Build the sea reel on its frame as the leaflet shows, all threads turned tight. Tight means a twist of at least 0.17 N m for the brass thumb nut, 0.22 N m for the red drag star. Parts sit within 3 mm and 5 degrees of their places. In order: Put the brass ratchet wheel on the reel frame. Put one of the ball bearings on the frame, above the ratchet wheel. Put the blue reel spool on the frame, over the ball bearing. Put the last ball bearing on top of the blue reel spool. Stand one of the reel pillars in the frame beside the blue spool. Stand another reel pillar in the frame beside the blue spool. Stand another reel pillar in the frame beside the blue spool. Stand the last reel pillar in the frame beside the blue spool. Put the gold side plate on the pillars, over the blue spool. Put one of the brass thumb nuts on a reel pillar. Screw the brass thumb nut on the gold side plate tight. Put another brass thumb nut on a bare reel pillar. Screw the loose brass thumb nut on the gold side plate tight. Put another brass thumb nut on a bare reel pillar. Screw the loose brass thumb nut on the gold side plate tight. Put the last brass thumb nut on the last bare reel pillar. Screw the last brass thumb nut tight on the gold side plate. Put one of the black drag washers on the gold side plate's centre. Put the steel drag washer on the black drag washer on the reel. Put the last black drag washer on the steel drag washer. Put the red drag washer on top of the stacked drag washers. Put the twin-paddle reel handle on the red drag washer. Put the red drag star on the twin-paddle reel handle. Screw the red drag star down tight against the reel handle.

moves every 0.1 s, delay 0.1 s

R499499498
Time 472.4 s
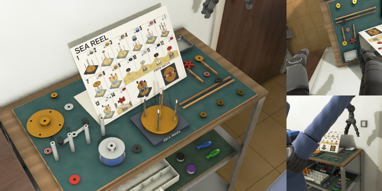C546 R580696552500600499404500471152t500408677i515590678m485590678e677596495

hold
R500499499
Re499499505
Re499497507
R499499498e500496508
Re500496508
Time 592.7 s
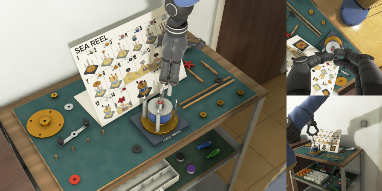C546 R524699458499600500480500402000t500488659i515509660m485508660e616566499

R506509502500496499500
R501508499
R500505498
R500503498
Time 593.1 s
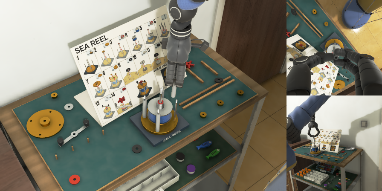C546 R525703459500600500484500401000t500488659i515509660m485508660e616568500

hold
hold
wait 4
R499498498
hold
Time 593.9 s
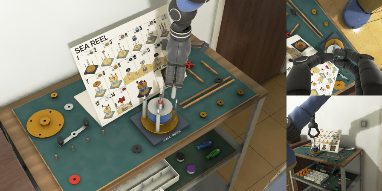C546 R526703459500600500484500401000t500488659i515509660m485508660e615568500

R500499498
hold
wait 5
R502499498
R505500497
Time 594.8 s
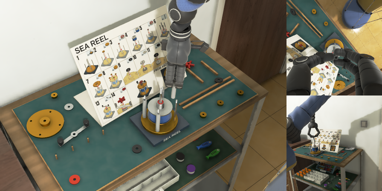C546 R525703458500600500484500401000t500488659i515509660m485508660e615568500

R506500497
R506500497
R505500497
R505501497
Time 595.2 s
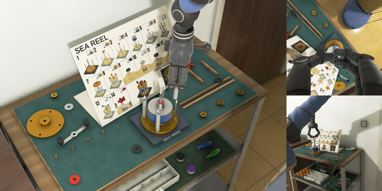C546 R528704458500600500484500401000t500488659i515509660m485508660e617569501

R505501497
R504500498
R501500499
R500502499
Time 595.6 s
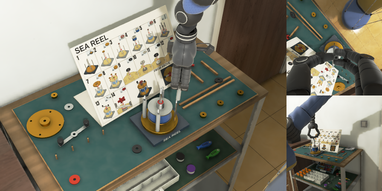C546 R530705457500600500484500401000t500488659i515509660m485508660e618569502

R500504498
R500504498
R500504498
hold
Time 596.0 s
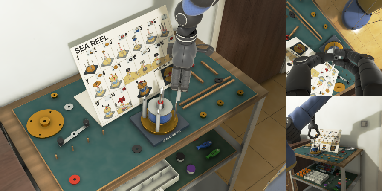C546 R530706457500600500484500401000t500488658i515509660m485508659e617570502

R500498499
hold
hold
hold
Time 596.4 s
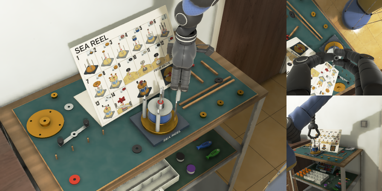C546 R530706458500600500484500401000t500488658i515508660m485508659e617570502

hold
hold
R500494498
R498491498
R496492498
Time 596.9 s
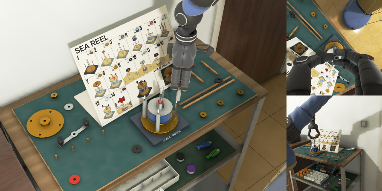C546 R530705457500600500484500401000t500488658i515508660m485508660e617570502

R494495499
R495497499
R496498499
hold
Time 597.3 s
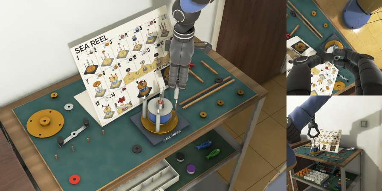C546 R527704458500600500484500401000t500488658i515508660m485508660e616569501

hold
hold
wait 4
R501499498
R503501498
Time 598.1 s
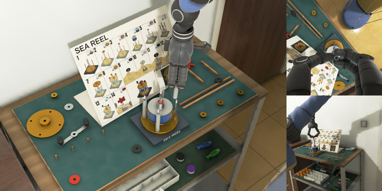C546 R527704458500600500484500401000t500488658i515508660m485508660e616569501

R504502498
R504503498
R502503498
R500503498
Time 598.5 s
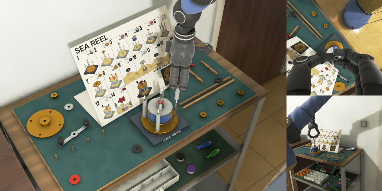C546 R529705457500600500484500401000t500488658i515508660m485508660e617570502

R500503498
R500504498
R500504498
R500503499
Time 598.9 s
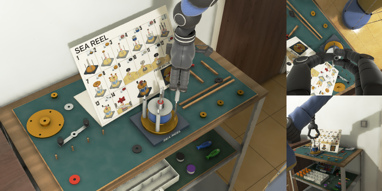C546 R529707457500600500484500401000t500488658i515508660m485508660e615571503

R500501499
hold
hold
R500504499
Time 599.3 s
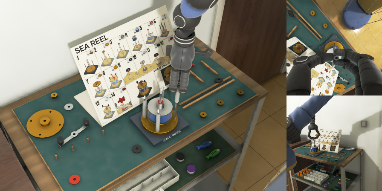C546 R529708457500600500484500401000t500488658i515508660m485508660e615572503

R500509500e495504501
R499514501e492507503
R499517501
R500522500
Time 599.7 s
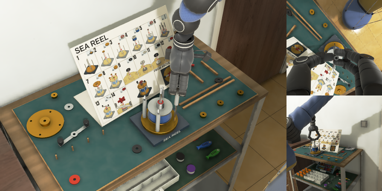C546 R528714458500600500484500401000t500488659i515508660m485508660e612574504

R500526499
R500528499
R500527499e486517505
R501522499501500500500e489513504
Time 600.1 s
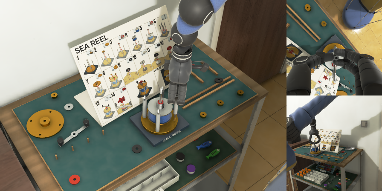C546 R529726459500600500484500401000t500488659i515508660m485508660e606582508

R500516498e492512505
R500511498e495510505
R500507499
R500504499
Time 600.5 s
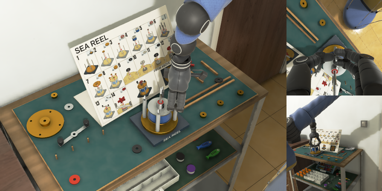C546 R528732459500600500484500401000t500488659i515508660m485508660e603585509

R500502498
hold
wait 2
Rt500500499i500501499m500501500
R500497499t500491500i500510500m500510501
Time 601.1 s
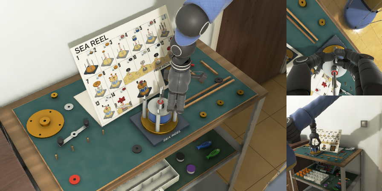C546 R528733458500600500484500401000t500488659i515508660m485508660e603586509

R500490499t500482501i500519500m500519500
R500481498t500480501i500516500m500516500
R500469498500501500500t500486500i500516500m500517500e515483494
R497460497m500510500e516478490
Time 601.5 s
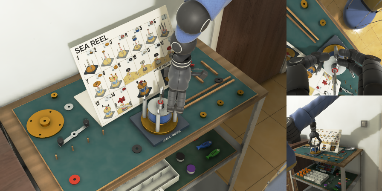C546 R528728459500600500484500401032t500470659i515525660m485524660e607581507

R486455493500503500500e508477487
R475458490500505499500e495480484
R463468487500507499500e479487482
R454479484500509500500e468494482
